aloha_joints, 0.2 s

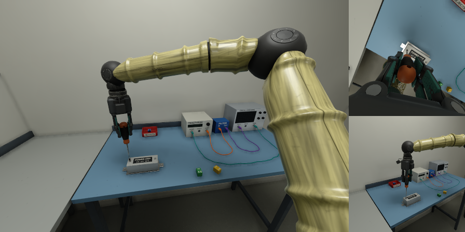R joints 136 15 67 96 134 81 54, 640 107 219, -1 1 -100, 24 -97 -1, 31. Torso joints 458. Base. Camera 141 -18 483, 91 -17 -39, -18 -98 0
[2.372, 0.264, 1.178, 1.668, 2.339, 1.408, 0.937, 0.28, 0.458, 0.000, 0.000, 0.000]

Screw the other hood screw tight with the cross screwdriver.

[2.451, 0.228, 1.075, 1.675, 2.418, 1.336, 1.375, 0.19, 0.457, 0.000, 0.000, 0.000]
